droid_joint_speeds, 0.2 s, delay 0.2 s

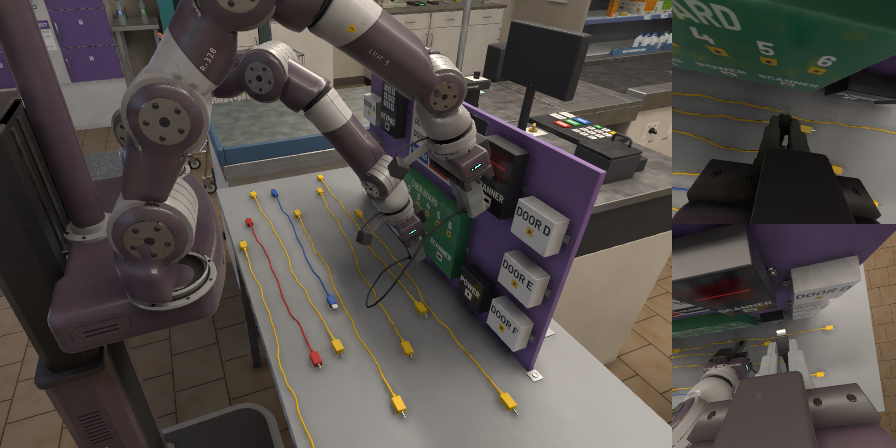R joints 10 18 5 101 9 31 -17, 537 -260 1174, 43 0 -91, 0 -100 0, 16. L joints -37 49 20 68 -35 26 65, 545 -107 966, 42 0 -91, -2 -100 -1, 16. Torso joints 796. Base. Camera 107 -747 1537, 31 78 -55, 93 -37 0

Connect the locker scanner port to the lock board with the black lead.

[-0.01, 0.00, 0.00, 0.01, -0.01, -0.01, 0.02, 1.00, 0.01, -0.01, 0.01, 0.01, -0.01, -0.01, 0.00, 1.00, 0.000, 0.000, 0.000, 0.00]
